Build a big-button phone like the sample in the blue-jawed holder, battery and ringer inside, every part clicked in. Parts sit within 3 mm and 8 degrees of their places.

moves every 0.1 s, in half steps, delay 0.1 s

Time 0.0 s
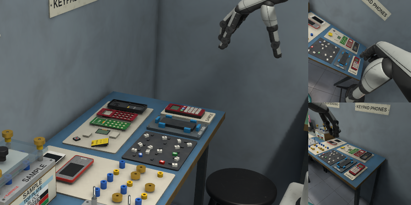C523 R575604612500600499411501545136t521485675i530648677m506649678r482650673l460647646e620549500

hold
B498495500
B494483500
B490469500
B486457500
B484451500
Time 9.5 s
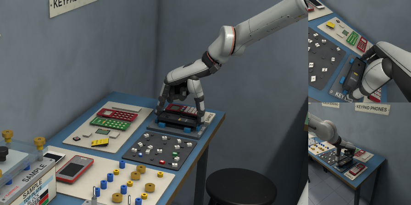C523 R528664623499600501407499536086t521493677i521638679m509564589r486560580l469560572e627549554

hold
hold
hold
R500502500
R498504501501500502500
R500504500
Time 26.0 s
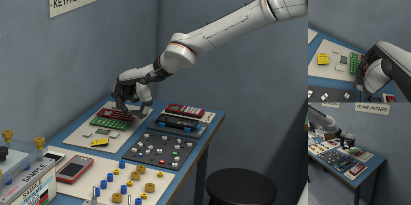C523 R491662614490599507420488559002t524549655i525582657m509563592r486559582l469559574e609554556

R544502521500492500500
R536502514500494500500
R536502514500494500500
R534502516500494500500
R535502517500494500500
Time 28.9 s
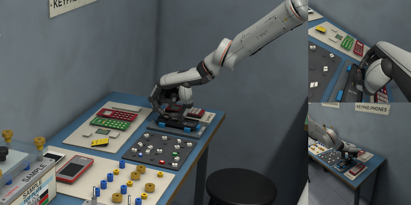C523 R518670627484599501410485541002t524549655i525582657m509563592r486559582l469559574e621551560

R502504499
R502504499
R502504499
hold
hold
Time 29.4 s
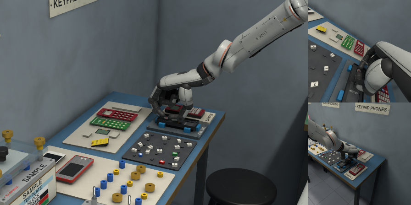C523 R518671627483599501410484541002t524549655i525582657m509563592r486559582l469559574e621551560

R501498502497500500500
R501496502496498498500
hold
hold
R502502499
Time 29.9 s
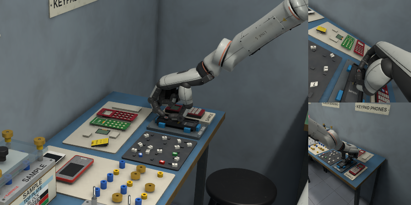C523 R518670627484599499410486540002t524549655i525582657m509563592r486559582l469559574e620551561

hold
hold
Rt501504499i501497498r500501499
Rt500501500i500499500r500500499
Rt500499500i500501500r500499500
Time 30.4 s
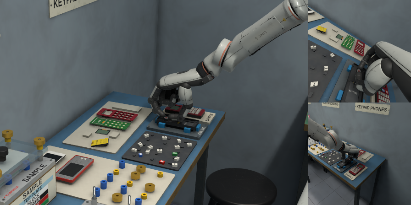C523 R518671627484599499410485540002t524549655i525582657m509563592r486560582l469559574e620551561

Rt500498500i500501500r500499500
Rt500497500i500502500
Rt500497500i500503500r500501500
Ri499503500
Rt500497501
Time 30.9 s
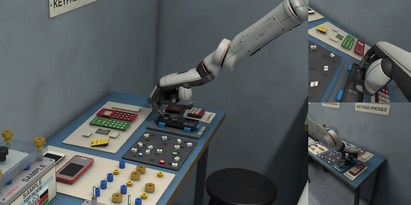C523 R518671627484599499410486540004t524548654i526584657m509563592r486559582l469559574e620551561

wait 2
R502498499i500501501
R502496499t500497501
R500494500
R491494502500496494500
R483496504502494487500t500502500m500499503r500499503l500499502
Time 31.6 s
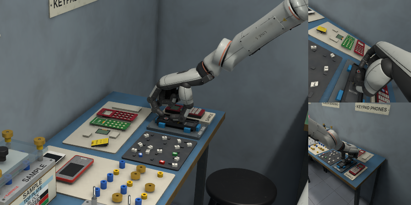C523 R518670627484599499410486540009t524544655i525586657m509563592r486560582l469559574e620551561

R480498507506494485500t500503499i500500499m500499508r500498506l500500504
R481498506505496488500t500505499m500499508r500498506l500500504
R487502506504498492500t500508497r500500503l500500502
R491506505t501512496r500500502l500499502
R493508504t500514496
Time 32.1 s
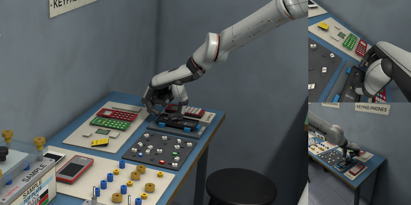C523 R515670628495600501407495536014t524538657i525586656m509562600r486557588l469558578e616553562

R493508504t501516495
R493512504t501518495l501499501
R493514504t501519495
R493516504t501521495l501499501
R491516505t500508497i500498499m500500505r500500504l501499504
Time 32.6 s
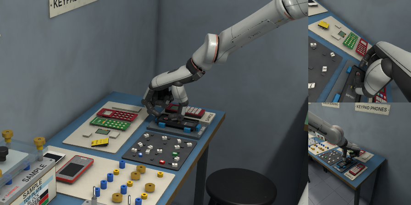C523 R516671628496600501407496536014t524539656i525587656m509562600r486557589l469557580e616553563

Rt501507497i501495498m500500502r500500501l501500501
Rt501509497i501493497m500500496r500501496l501501497
R491508502m500500495r500500496l501501496
R493502501m500500495r500500496l501501497
R494502502m500500496r500501496l500501497
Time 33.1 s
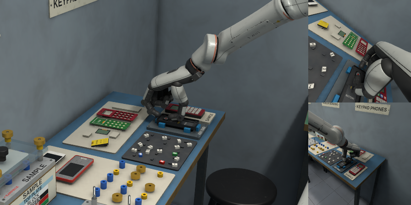C523 R515671628496600501407496536015t524536654i525584655m509561598r486558588l470557579e616553563

Rm500500496r500501496l500501497
Rm500500496r499501496l500501497
Rm500500496r499501496l500501497
R494502502m500501496l500501497
R494496502r500501497
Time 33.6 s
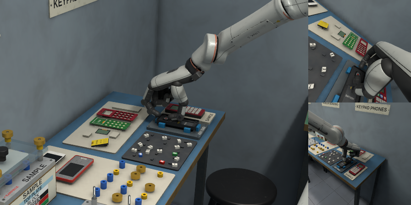C523 R515671628496600501407496536015t524536655i525584655m509562592r486559582l469559574e616553563

R494490502m500502498r500502498
Rl500500499
Ri501497499
R497498503i500499500
R497502503
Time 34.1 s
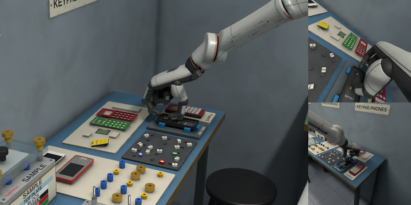C523 R515670628496600501407495536014t524536656i526580654m509564589r486561580l469559572e616553563

hold
hold
R500500500
hold
hold
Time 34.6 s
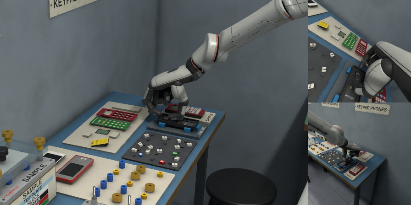C523 R515671628495600502407495536013t525538656i526580654m509564589r486561580l469559572e616553562

hold
hold
R497496503
R496492501
R493492504
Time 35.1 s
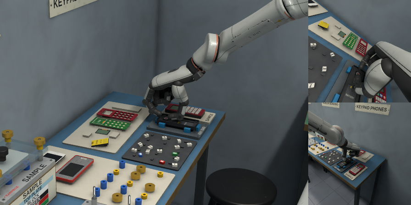C523 R516670628496600501407495536012t525539656i526580654m509564589r486561580l469559572e617553562

R487494506
R487500506
R491504505
R493510504
R493516504
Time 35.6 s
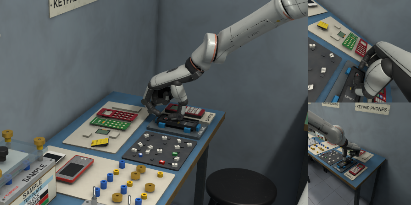C523 R515671629495600501407495536015t524535656i526580654m509564589r486561580l469559572e616553563

R493524504
R493530504
R493534504
R493536504
R491536502
